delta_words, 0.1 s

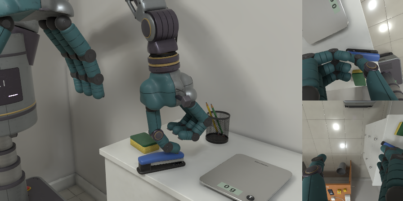R -227 147 548, 0 100 0, 72 0 70, 202, tips 0 -119 232, 37 116 235, 0 116 235, -37 116 235. L 63 364 757, 12 99 4, -92 12 -36, 0, tips 0 -7 228, 37 -18 173, 0 -18 173, -37 -18 173. Camera 428, 0 28 96, 100 0 0

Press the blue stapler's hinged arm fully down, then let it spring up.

R right 1 down 1 near 1 L left 1 down 15 away 3 tipaway 0t500519510i500500500m500499501r500500500
